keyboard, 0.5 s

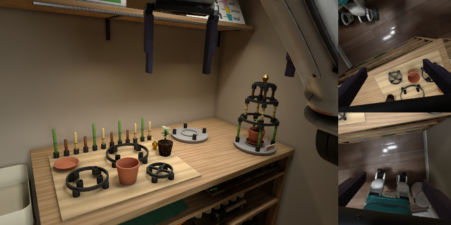R 403 52 647, 0 100 0, 96 0 28, 128. L 25 46 526, 0 100 0, -96 0 -28, 128. Base. Camera 483, 1 28 96, 100 -5 0

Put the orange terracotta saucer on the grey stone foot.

B 76 0 0.0
